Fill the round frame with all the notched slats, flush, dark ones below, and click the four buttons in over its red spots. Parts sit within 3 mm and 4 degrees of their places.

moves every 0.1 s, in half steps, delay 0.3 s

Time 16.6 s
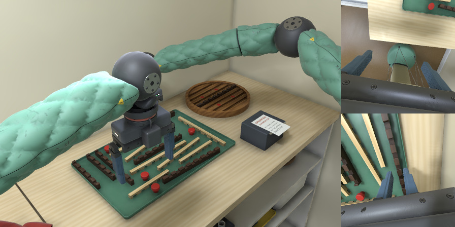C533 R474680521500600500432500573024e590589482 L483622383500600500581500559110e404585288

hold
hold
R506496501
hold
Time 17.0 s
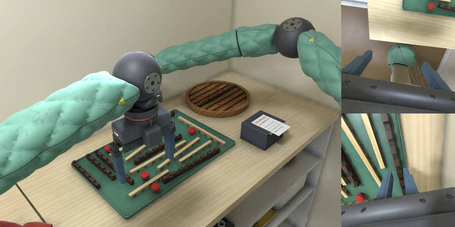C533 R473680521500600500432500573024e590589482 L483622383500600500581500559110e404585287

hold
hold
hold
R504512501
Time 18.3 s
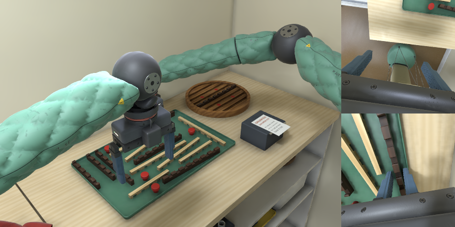C533 R474690522500600500432500573024e590594483 L483622383500600500581500559110e404585287

hold
hold
R502496498
hold
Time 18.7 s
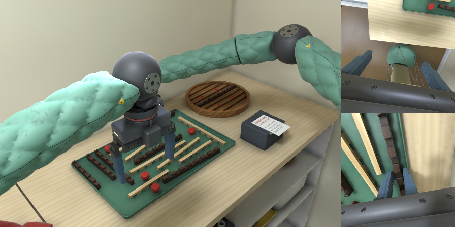C533 R474690522500600500431500572013e590594483 L483622383500600500581500559110e404585287

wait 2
R502484498
R504470501
R509444506e491486494
R520428513
R549430538
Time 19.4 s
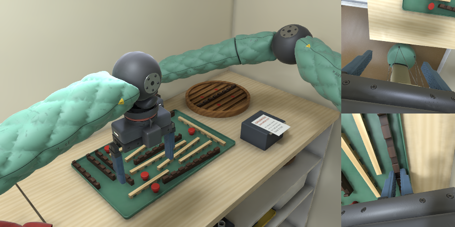C533 R474689522500600500431500572012e590594483 L483622383500600500581500559110e404585287

R579454561
R597478578
R602490583e550516516
R600498581e542516513
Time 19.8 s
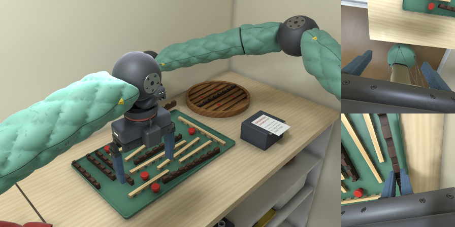C533 R478677525500600501431500572012e595587484 L483622383500600500581500559110e404585287

R598496581
R600494581500502500500
R598494581
R602496583
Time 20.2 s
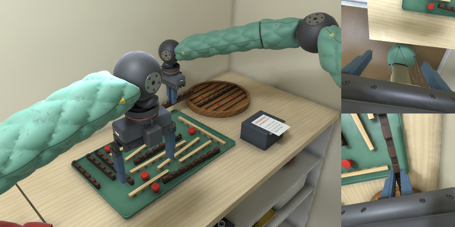C533 R498675542500600500431500572012e609587487 L483622383500600500581500559110e404585287

R598500581e523526508
R599500579e517524507
R595502578
R577512561
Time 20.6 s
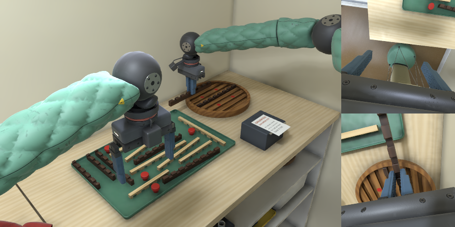C533 R518674559500600500432500573012e622590489 L483622383500600500581500559110e404585287

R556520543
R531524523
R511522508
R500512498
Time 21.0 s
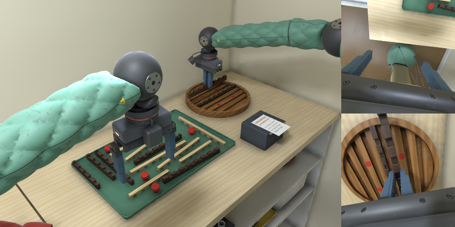C533 R536676574500600499432500573012e630594490 L483622383500600500581500559110e404585287

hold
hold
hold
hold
